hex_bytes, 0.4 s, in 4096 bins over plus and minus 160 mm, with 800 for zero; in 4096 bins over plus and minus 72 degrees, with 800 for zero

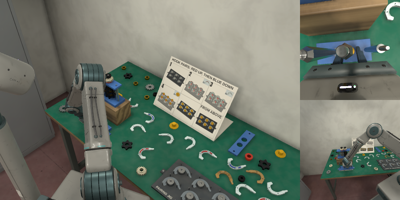R -293 1106 1099, 34 87 37, 74 0 -67, 36. Base. Camera 1971, -1 66 75, 100 1 0

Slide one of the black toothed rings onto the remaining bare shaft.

9EA7FE4A4800800800AD1800800800
